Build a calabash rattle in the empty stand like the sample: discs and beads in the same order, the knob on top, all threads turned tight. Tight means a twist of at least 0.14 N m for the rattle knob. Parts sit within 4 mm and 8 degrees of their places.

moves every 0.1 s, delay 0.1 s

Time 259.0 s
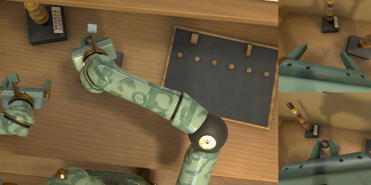C579 R464712331475571566594500535026e541679261 L414735306483573566597525497110e351694258

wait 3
R501500499500507500500
R501500499500514500500
R501500499500516500500
R501500500500515500500
R501500500500509500500
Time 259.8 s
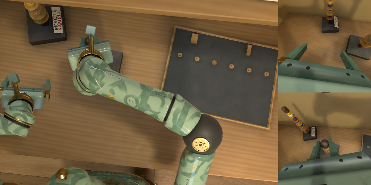C579 R464712331485571569598500521026e537676260 L414735305483573566597525497110e351694258

R500500499500504500500
hold
hold
R500500499500500500519
hold
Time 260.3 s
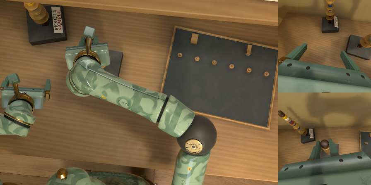C579 R464712331491570570599500513026e534675259 L414735305483573566597525497110e351694258

hold
hold
R500498498
R502496488
R503493477500500500540
R504487472500501500540
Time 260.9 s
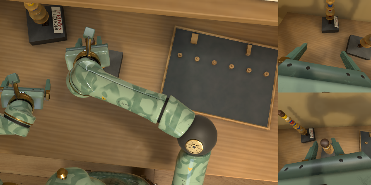C579 R464712330491570570599500513045e535674258 L414735306483573566597525497110e351694258

R504481474499502500540
R502473483499504500525
R501468491499505500500e492491492
R500471496500504499500e491495495
R500478499
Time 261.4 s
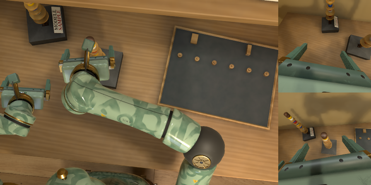C579 R466700319494571570600500508110e535668252 L414735305483573566597525497110e351694258

R500488500500501500500
R500495499
hold
hold
hold
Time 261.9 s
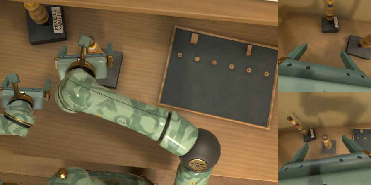C579 R466694319496571570600500506110e533667251 L414735305483573566597525497110e351694258

hold
hold
hold
hold
hold
